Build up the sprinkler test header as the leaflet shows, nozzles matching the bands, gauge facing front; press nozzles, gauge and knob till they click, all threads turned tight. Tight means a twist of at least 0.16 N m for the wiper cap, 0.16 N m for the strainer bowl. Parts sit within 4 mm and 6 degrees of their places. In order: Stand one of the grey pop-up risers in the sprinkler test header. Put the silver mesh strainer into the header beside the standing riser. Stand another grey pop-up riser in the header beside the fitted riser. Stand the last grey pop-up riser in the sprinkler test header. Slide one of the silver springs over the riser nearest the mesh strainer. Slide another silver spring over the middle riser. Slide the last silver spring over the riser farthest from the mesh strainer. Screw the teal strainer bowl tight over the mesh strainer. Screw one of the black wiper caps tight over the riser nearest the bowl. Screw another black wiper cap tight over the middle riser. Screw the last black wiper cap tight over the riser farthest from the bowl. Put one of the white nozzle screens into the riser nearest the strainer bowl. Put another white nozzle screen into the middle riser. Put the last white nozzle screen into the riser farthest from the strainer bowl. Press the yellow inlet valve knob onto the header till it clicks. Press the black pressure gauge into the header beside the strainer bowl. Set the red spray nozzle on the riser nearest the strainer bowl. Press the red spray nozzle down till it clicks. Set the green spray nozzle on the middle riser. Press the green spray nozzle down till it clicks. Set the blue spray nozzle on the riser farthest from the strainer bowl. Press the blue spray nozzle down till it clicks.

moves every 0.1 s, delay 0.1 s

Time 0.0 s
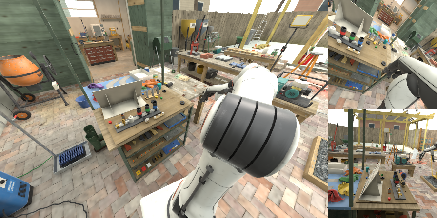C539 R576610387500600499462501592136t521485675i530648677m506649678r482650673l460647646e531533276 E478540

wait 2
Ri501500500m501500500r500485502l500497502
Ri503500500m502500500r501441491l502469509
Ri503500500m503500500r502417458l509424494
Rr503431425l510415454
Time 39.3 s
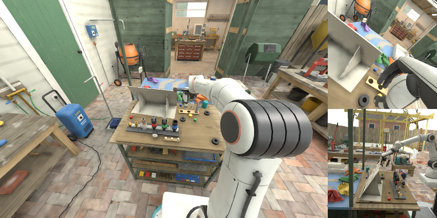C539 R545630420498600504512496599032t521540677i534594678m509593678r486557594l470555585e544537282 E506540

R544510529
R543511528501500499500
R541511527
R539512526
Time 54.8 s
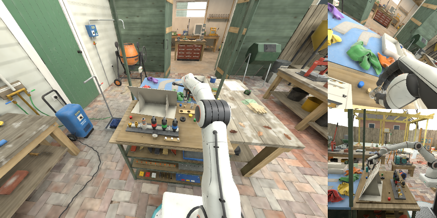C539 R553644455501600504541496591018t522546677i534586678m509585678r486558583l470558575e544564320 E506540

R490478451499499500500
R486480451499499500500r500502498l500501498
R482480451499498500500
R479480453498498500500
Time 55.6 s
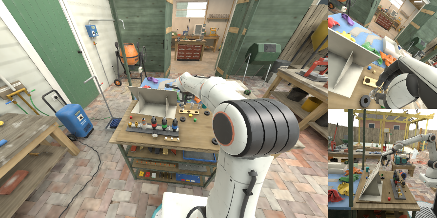C539 R537626416501600505537495593018t522546677i534586678m509585678r486560580l469560572e541538283 E506540

R461484466
R459485469498498501500
R456487472
R453488476498498500500
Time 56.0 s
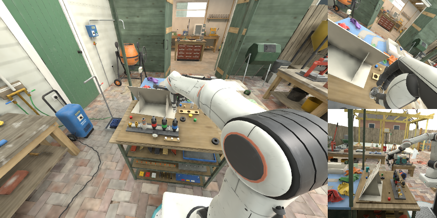C539 R520619402501600504535496594018t522546677i534586678m509585678r486560580l469560572e540534270 E506540

R450489480
R449490484499498501500
R450493488
R452496492
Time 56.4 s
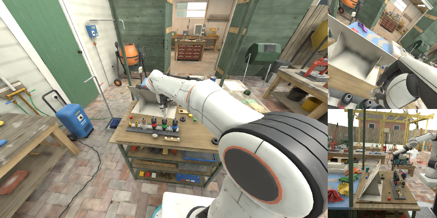C539 R499615394502600504533496594018t522546677i534586678m509585678r486560580l469560572e538534267 E506540

R460502495499499501500
R471506498
R484507499
R494507500
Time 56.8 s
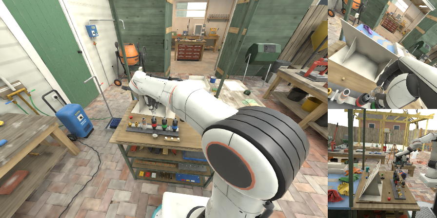C539 R483616392502600503532497595018t522546677i534586678m509585678r486560580l469560572e533535271 E506540

hold
R501501499
hold
R501499499
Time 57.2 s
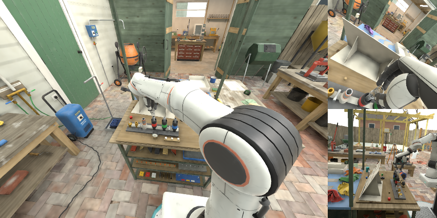C539 R482618392501600503532497595018t522546677i534586678m509585678r486560580l469560572e532535272 E506540

hold
hold
hold
R502499499
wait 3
R501504500499500499500
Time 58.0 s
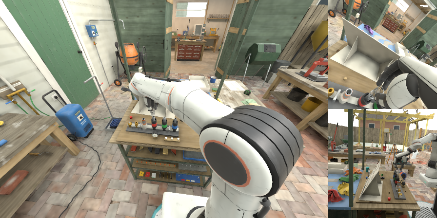C539 R482618392501600503532497595018t522546677i534586678m509585678r486560580l469560572e532535272 E506540

R501508501498500498500
R501510501
R501509500
R502511499
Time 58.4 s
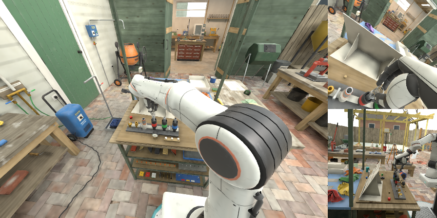C539 R483622393503600501532498595018t522546677i534586678m509585678r486560580l469560572e531536274 E506540

R501514499
R501518500
R500522500
R501524499
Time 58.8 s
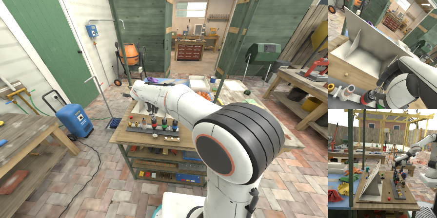C539 R483629393503600501532498595018t522546677i534586678m509585678r486560580l469560572e530536275 E506540

R501524498
R501518499
R501511499
R501505499
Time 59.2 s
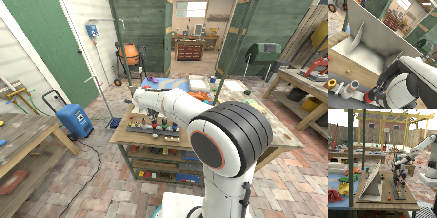C539 R483639393503600501532498595018t522546677i534586678m509585678r486560580l469560572e528537277 E506540

hold
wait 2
R501498499t501505499i500498500m500497499
R501497499t501500500i500499500m500499500
Rt500499500i500501500m500501500
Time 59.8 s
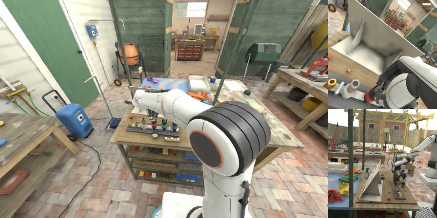C539 R483640393503600501532498595018t522546677i534586678m509586678r486560580l469560572e528538278 E506540

R501498499t499499500i500502500m500502500
R501492499t499498500i500503500m500503500
R501483499t500498500i500503500m500503500
R501477499t500493500i500508500m500509500r500500504l501498504
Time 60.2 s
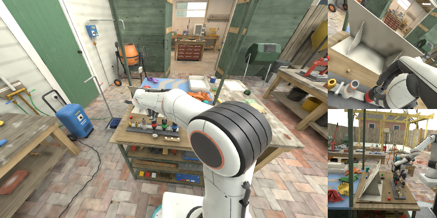C539 R483638393503600501532498595023t522544677i534588678m509588679r486560580l469560572e528537277 E506540

R502475498i500506500r500498505l500498504
R508476494m500505499r500496507l501497508
R517478490r500498508l500499505
R529484491l500500504
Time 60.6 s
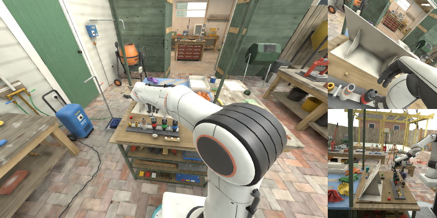C539 R484628392503600501532498595037t522538677i534595678m509596678r486558585l469557577e531536274 E506540

R540490495r500501505l500500502
R548497503r500500503l501500502
R550502511l501500502
R549506518r500500501l501500502
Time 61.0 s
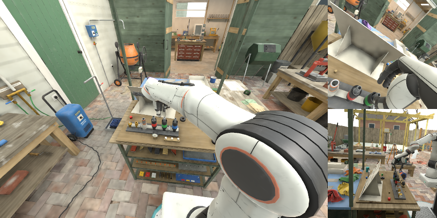C539 R499624391502600501532498595037t522537677i534595678m509596678r486557592l469557582e537534267 E506540

R548507523501500500500l500499502
R546509527
R543510529l500499501
R541510532
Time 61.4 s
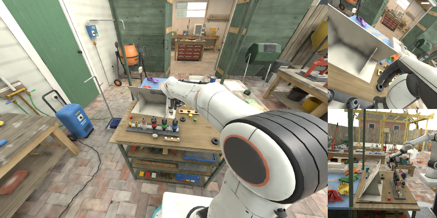C539 R522628402501600501532499595037t522537677i534595678m509596678r486557593l469556584e540535273 E506540

R539510533
R538511535
R537511537
R535511538
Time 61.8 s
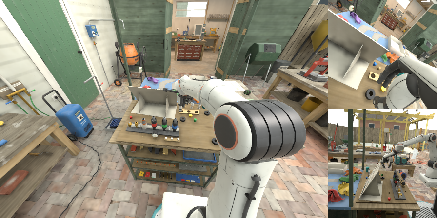C539 R537632415501600500532499595037t522537677i534595678m509596678r486557593l469555584e541538283 E506540

R533511539502500500500
R532511540
R531512540
R530512541
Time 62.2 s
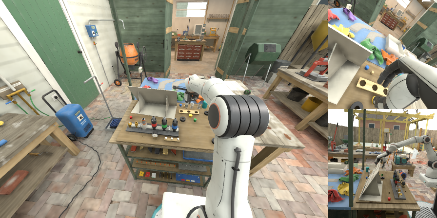C539 R551638432501600501531499595037t522537677i534595678m509596678r486557593l469555584e544545299 E506540

R529512542
R527513541503501500500
R524513539
R518512534
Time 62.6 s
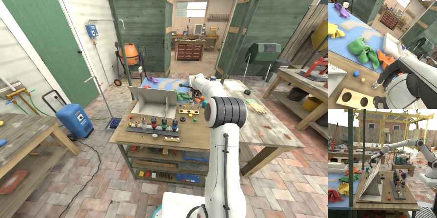C539 R564643450501600501532499595037t522537677i534595678m509596678r486557593l469555584e549558315 E506540

R514511526
R508509516
R503506509
R500503504
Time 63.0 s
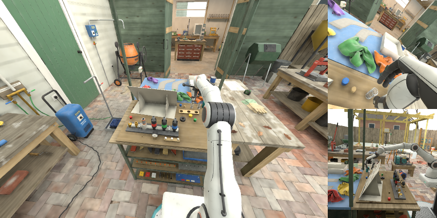C539 R571649462501600502532498595037t522537677i534595678m509596678r486557593l469555584e552571325 E506540

hold
hold
hold
hold
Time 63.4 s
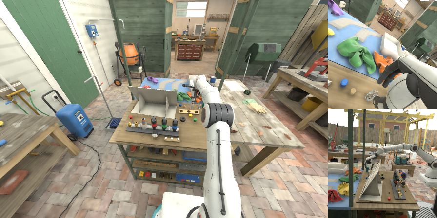C539 R571650463501600503532497595037t522537677i534595678m509596678r486557593l469555584e553572326 E506540

hold
R499498499
hold
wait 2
R500505499
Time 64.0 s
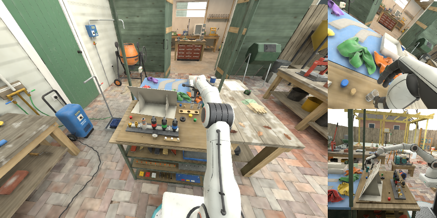C539 R571649463501600503532497595037t522537677i534595678m509596678r486557593l469555584e552572326 E506540

R499512498
R499517498
R500516499500499500500
R500513499
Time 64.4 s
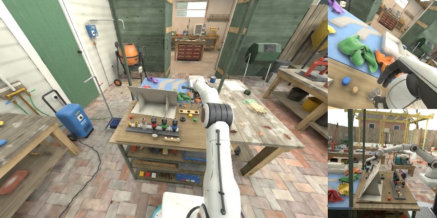C539 R570655463501600503532497595037t522537677i534595678m509596678r486557593l469555584e552572326 E506540

R501508499500500500500
hold
R500500498
hold
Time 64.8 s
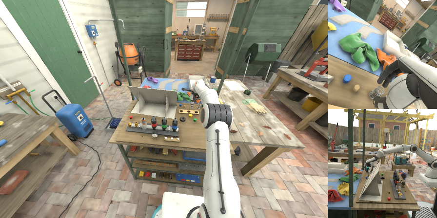C539 R570658463501600503532497595037t522537677i534595678m509596678r486557593l469555584e552573327 E506540

hold
R500500499t500504500i500497500m500498500
Rt500506500i500495500m500495500
Rt499506500i500495500
Rt499506500i500495500m500495500
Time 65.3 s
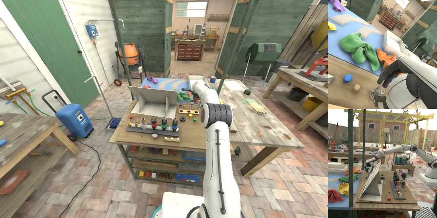C539 R570659463501600503532497595031t522540677i534593678m509594678r486557593l469555584e552573327 E506540

Rt500505500i500495500m500495500
Rt500505500i500495500m500495500
Rt500502500i500495500m500495500
Rt500504499i499499500m500499500
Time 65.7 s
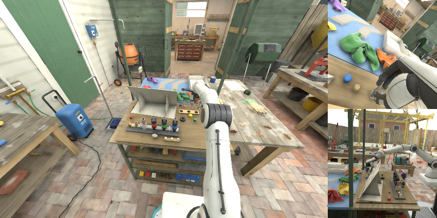C539 R570659463501600503532497595020t521546677i534587678m509588678r486557593l469555584e552573327 E506540

Rt501508498i499498499m500498499r500500498l501500498
R501498499t501512496i499497498m499497498r500500496l501501496
R501492499i499495498r500500496
R500484499t501511497i499494498m500494498r500500496l501501496
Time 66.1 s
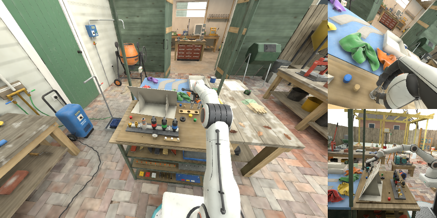C539 R570658463501600503532497595018t521547677i534587678m509588678r486557591l470556582e552573327 E506540

R499477498m500494498r500500496l501501497
R498474495r500500496l501501497
R495472484r500501496l500501497
R490473473
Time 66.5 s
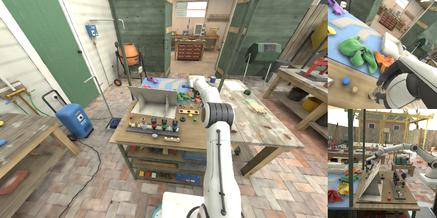C539 R570650462501600503532497595018t521548677i534586678m509587678r486557586l470557578e552571325 E506540

R483472464r499501496l500501497
R479475458
R476478456r499501497l500501497
R474480457
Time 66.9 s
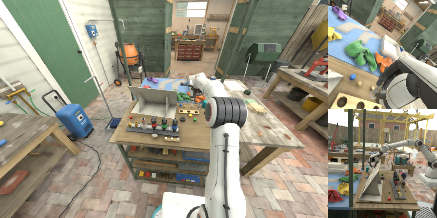C539 R564639448501600504532496595018t521548677i534586678m509587678r486558582l470558574e549555311 E506540

R472481458t500511497r500502498
R471483458
R469484459
R466484460r499502499
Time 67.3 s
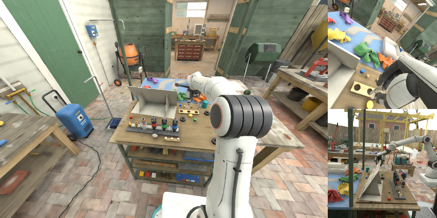C539 R552631430501600504532495595018t521548677i534586678m509587678r486560580l469559572e544542294 E506540

R465485462
R464486463
R462486464
R461486465
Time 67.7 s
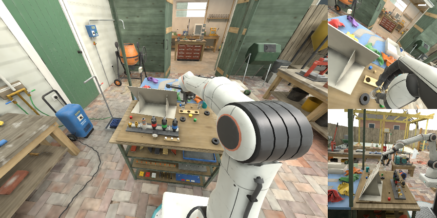C539 R537624414502600504532496595018t521548677i534586678m509587678r485561579l469559572e541536278 E506540

R459487467
R458488468
R458490471
R459492475
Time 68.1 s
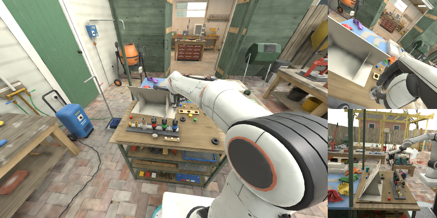C539 R519619400502600504532496595018t521548677i534586678m509587678r485561579l469559572e540534267 E506540

R465495480
R474498486
R484502492499500501500
R492505497
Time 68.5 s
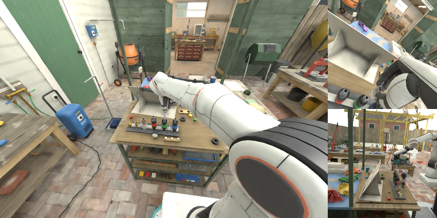C539 R504617391502600504532496595018t521548677i534586678m509587678r485561579l469559572e540533263 E506540

R498504499
hold
hold
hold
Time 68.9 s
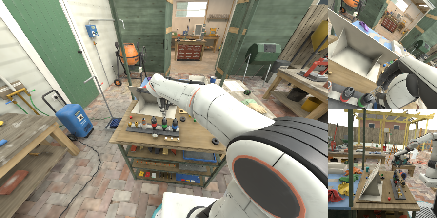C539 R502618390502600503532497595018t521548677i534586678m509587678r485561579l469559572e539533263 E506540

hold
hold
R502499499
hold
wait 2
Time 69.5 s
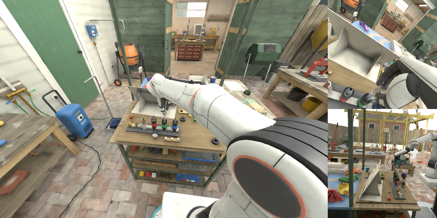C539 R502618390501600503532497595018t521548677i534586678m509587678r485561579l469559572e539533263 E506540

R500504499
R499508499499500499500
R499510499
R500510499
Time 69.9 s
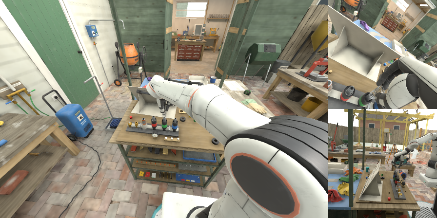C539 R502621390502600502532497595018t521548677i534586678m509587678r485561579l469559572e539533264 E506540

R501512499
R501513499
R500518499
R501523499
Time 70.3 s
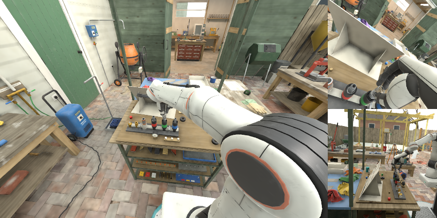C539 R502626390502600502532497595018t521548677i534586678m509587678r485561579l469559572e538534266 E506540

R501525499
R501523499
R501519499
R501512499
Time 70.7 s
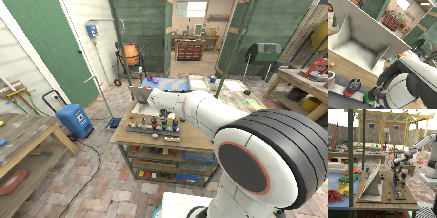C539 R502637390502600502532498595018t521548677i534586678m509587678r485561579l469559572e537534269 E506540

R501504499t501510498m500494497
hold
hold
Rt501506498i500498499m500497499
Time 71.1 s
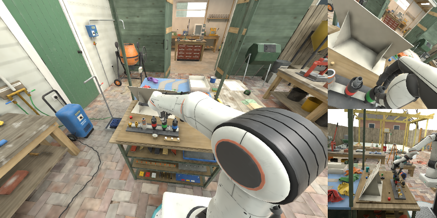C539 R502640390502600502532497595018t521547677i534586678m509587677r485561579l469559572e536534270 E506540

Rt500500499i500501500m500500501l500500501
Rm500501500l500500501
R501497499t500499500i500502500m500502500l501500500
R501491499t500498500i500502500m500503500l501500500
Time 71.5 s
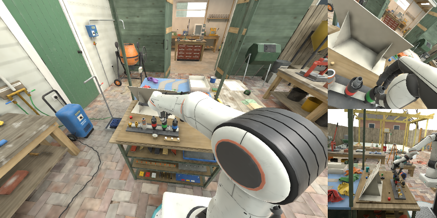C539 R502639390502600502532497595021t521546677i534587678m509588678r485561579l468559573e536534270 E506540

R501483499t500497500i500503500m500503500
R501478499t500492500i500508500m500507500r501497504l501498503
R503478500i500506500m500505500r501496505l500499505
R510481505i500504500r500498509l500499504
